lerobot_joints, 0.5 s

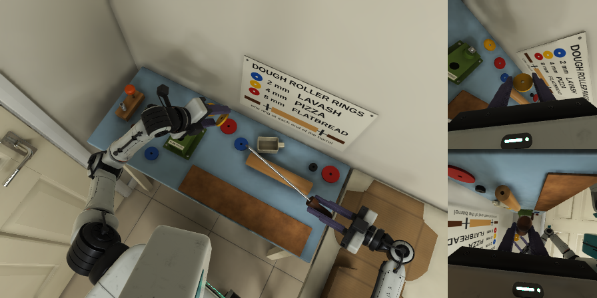R joints 40 35 -33 69 -61 81 -82, 516 -110 121, -4 96 -28, -100 -3 4, 33. L joints 34 41 -5 125 50 -99 -81, 524 275 241, 67 -18 -72, 65 -33 69, 55. Torso joints 361. Base. Camera 189 -10 1130, 28 22 -94, 62 -78 0
{"right_j1.pos": 39.6, "right_j2.pos": 34.5, "right_j3.pos": -33.0, "right_j4.pos": 68.6, "right_j5.pos": -61.2, "right_j6.pos": 81.1, "right_j7.pos": -82.1, "right_grip.pos": 26, "left_j1.pos": 33.5, "left_j2.pos": 41.3, "left_j3.pos": -5.2, "left_j4.pos": 125.4, "left_j5.pos": 50.5, "left_j6.pos": -99.5, "left_j7.pos": -80.6, "left_grip.pos": 43, "t1.pos": 360.8, "forward.pos": 0.0, "left.pos": 0.0, "turn_left.pos": 0.0}

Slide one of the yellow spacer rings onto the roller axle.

{"right_j1.pos": 38.3, "right_j2.pos": 34.7, "right_j3.pos": -31.5, "right_j4.pos": 67.7, "right_j5.pos": -58.8, "right_j6.pos": 82.0, "right_j7.pos": -83.4, "right_grip.pos": 0, "left_j1.pos": 34.0, "left_j2.pos": 34.9, "left_j3.pos": -8.5, "left_j4.pos": 129.7, "left_j5.pos": 49.9, "left_j6.pos": -97.9, "left_j7.pos": -75.5, "left_grip.pos": 35, "t1.pos": 361.2, "forward.pos": 0.0, "left.pos": 0.0, "turn_left.pos": 0.0}
